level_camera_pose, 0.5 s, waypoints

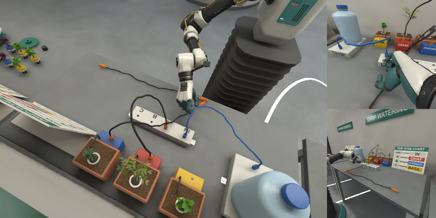R 197 599 396, 50 78 -38, -45 -14 -88, 16, tips 17 25 106, 17 69 108, 7 44 74, -10 40 66, -21 39 60. Base. Camera 681, 7 83 55, 100 -9 0
R549650349550578462455486412016t500500500i500500500m500500500r500500500l500500500 B500500500

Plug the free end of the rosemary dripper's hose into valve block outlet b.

R556653362554584497510491401017t500499500m500500499
